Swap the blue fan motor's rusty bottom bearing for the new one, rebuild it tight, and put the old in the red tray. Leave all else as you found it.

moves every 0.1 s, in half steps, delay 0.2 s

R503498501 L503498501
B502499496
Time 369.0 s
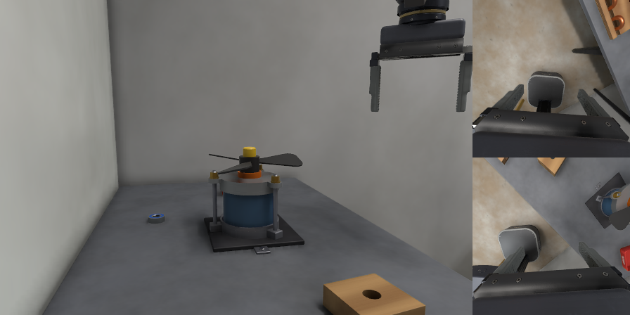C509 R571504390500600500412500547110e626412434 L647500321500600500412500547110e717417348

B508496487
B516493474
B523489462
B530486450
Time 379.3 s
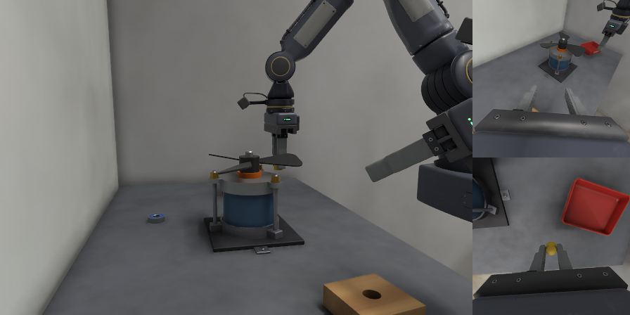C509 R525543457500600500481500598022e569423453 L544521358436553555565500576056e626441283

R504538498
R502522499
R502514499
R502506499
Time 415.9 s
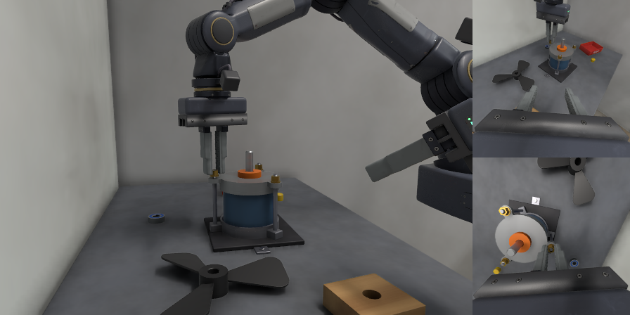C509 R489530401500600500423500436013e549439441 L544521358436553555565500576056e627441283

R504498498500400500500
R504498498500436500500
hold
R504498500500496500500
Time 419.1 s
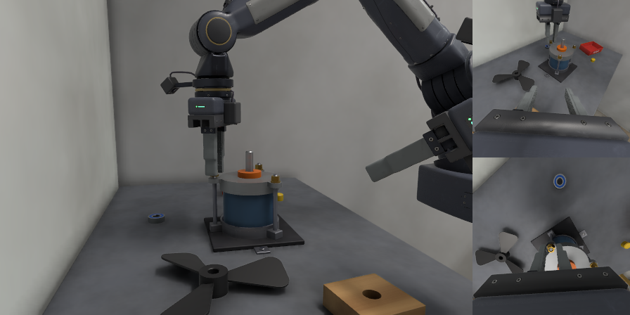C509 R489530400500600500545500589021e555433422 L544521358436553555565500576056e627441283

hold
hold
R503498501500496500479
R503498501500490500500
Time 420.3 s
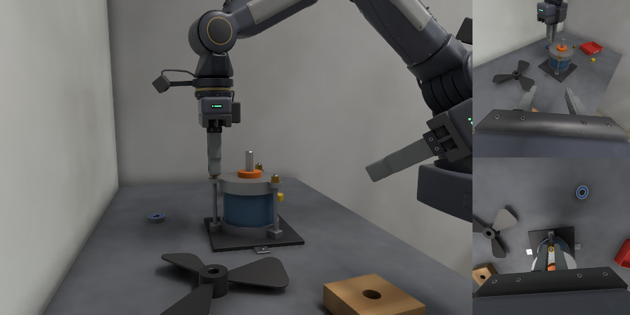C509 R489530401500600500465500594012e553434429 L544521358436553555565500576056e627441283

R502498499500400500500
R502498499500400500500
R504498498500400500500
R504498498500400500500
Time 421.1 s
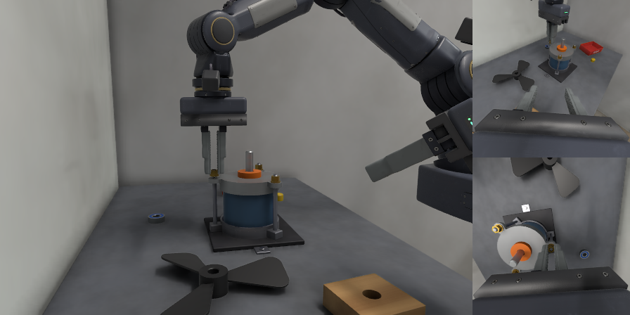C509 R489530401500600500405500469012e550438438 L544521358436553555565500576056e627441283

R504498498500398500500e488518523
R505498498500406500500
R505496498499442498500
R505494498499480498500
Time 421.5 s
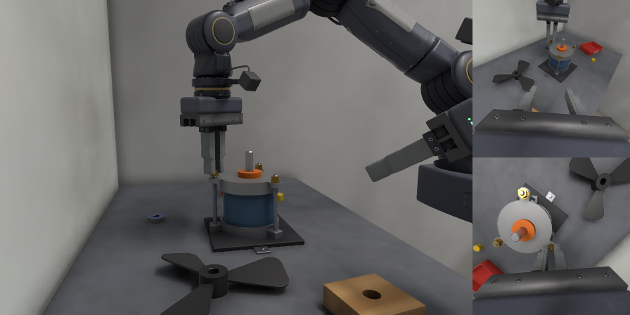C509 R489530401500600500451500413012e548441443 L544521358436553555565500576056e627441283

hold
hold
R502498499500500500500
hold
hold
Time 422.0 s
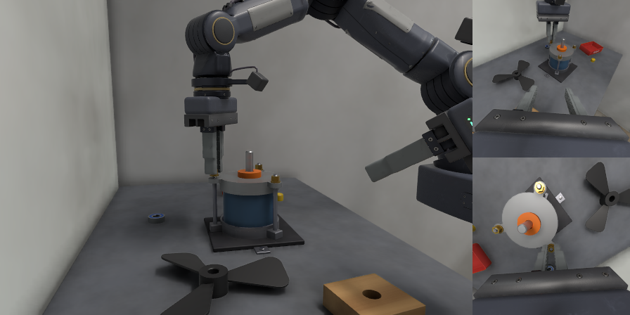C509 R489530401500600500460500408012e548441444 L544521358436553555565500576056e627441283

hold
R502498499500500500500
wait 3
R504496498500504500510
R504494500500510500509
R506494499500526500500
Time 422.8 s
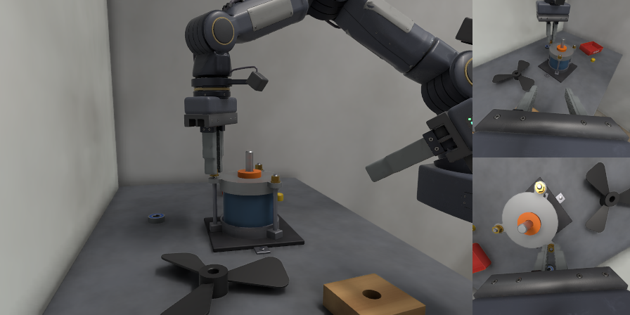C509 R489530401500600500460500408012e548441443 L544521358436553555565500576056e627441283

R506494499500546500500
R504496500500572500500
R500500500500590500500
R500500500500596500500
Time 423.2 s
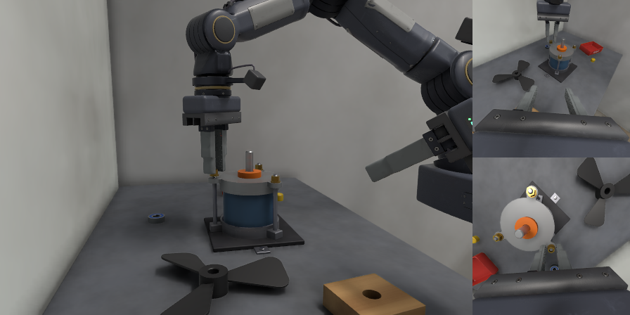C509 R490529400500600500437500422021e549440442 L544521358436553555565500576056e627441283

R503500501500600500500
R503500501500600500500
R503500501500598500500
R502498499500596500500
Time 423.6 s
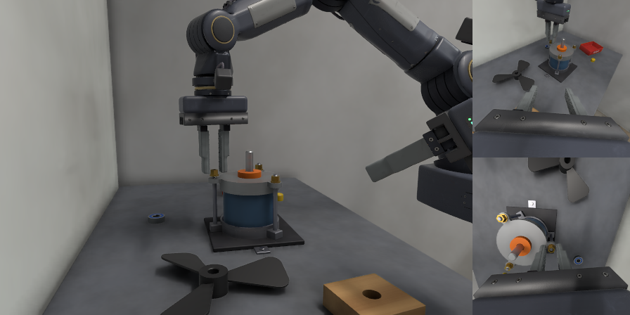C509 R489530400500600499401500485021e550437438 L544521358436553555565500576056e627441283

R502498499500598500500
R501500502500598500500
R503500501500592500500
R503500501500558500500
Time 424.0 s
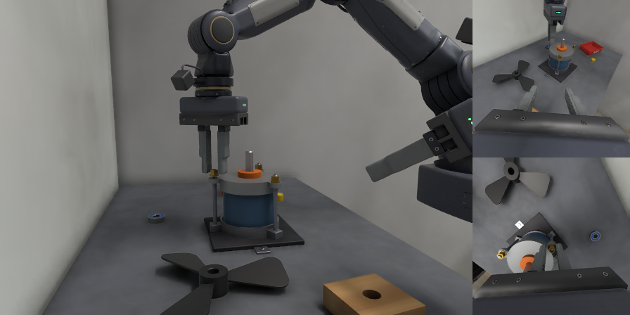C509 R489530400500600500417500556021e552435433 L544521358436553555565500576056e627441283

hold
R503498501500502500500
hold
R500498500500500500479
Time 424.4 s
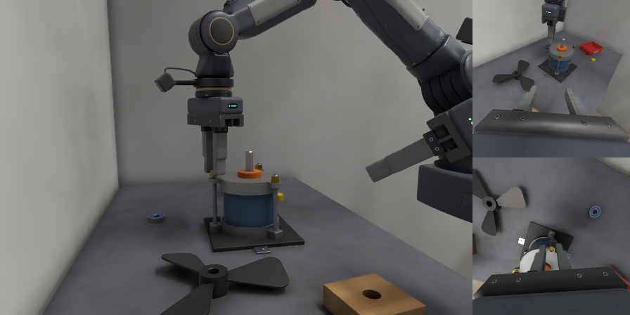C509 R490530400500600500441500581021e552435431 L544521358436553555565500576056e627441283

R500498500500496500500
R503498501500490500500
R503498501500474500500
R503498501500456500500
R504498498500434500500
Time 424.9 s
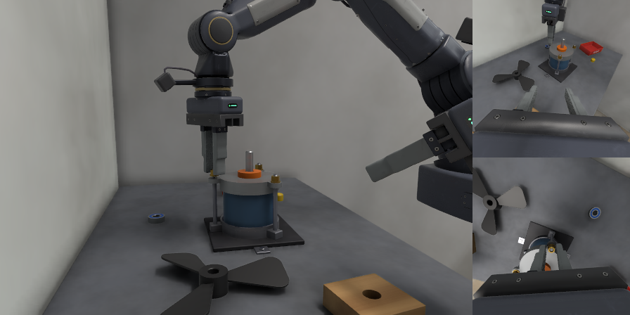C509 R489530400500600500436500577016e552435432 L544521358436553555565500576056e627441283

R504498498500416500500
R504498498500406500500
R504500498500404500500
R504500498500404500500
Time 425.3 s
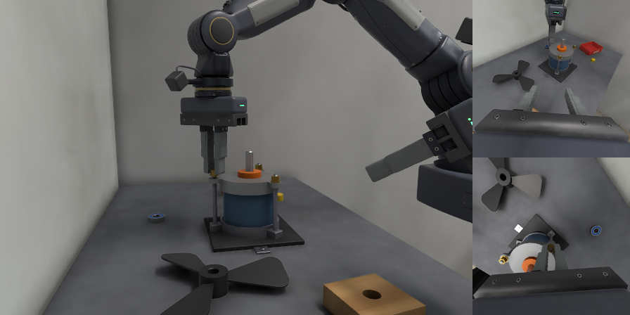C509 R489530401500600500406500534012e551436435 L544521358436553555565500576056e627441283

R504500498500406500500
R504500498500406500500
R504500498500406500500
R504500498500404500500
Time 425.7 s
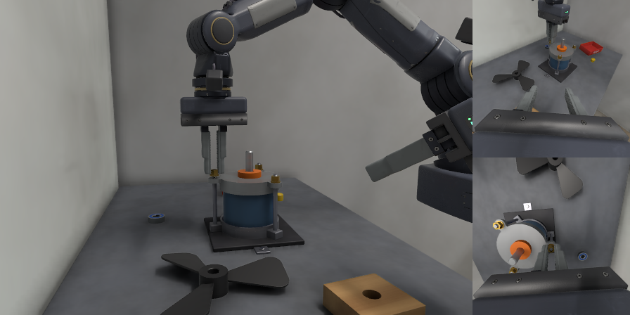C509 R489530401500600500407500464012e549438440 L544521358436553555565500576056e627441283

R504498498499410498500
R504496498499446498500
R504494498500480500500
hold
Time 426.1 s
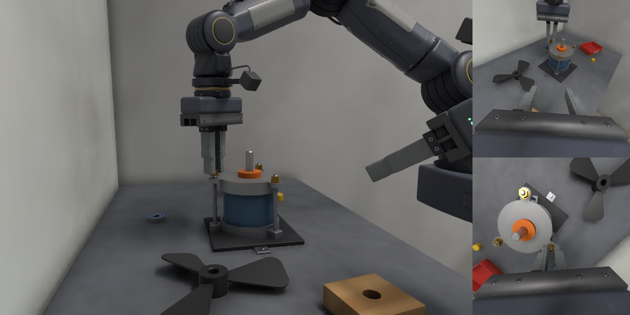C509 R489530401500600500449500414012e548441443 L544521358436553555565500576056e627441283

hold
R503498501
hold
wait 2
R503498501500500500500
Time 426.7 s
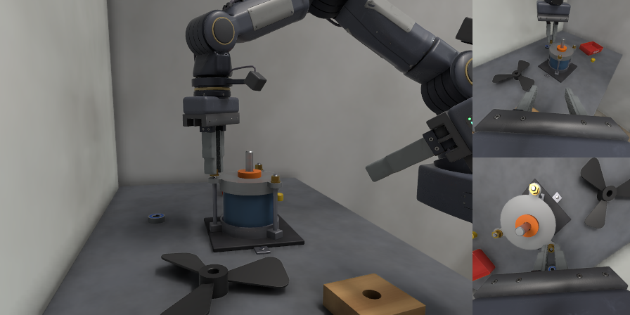C509 R489530401500600500452500412012e548441443 L544521358436553555565500576056e627441283

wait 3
R504496500500504500510
R504494500500510500508
R504494500500526500500
R504494500502546499500
R504498498500570500500
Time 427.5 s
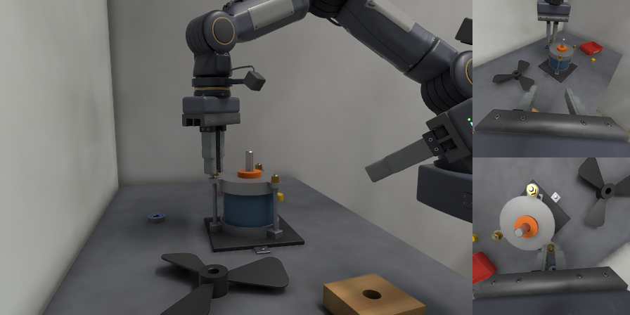C509 R489530401500600500444500417022e549440443 L544521358436553555565500576056e627441283

R502502499500588500500
R502500499500598500500
R502498499500598500500
R503498501500598500500
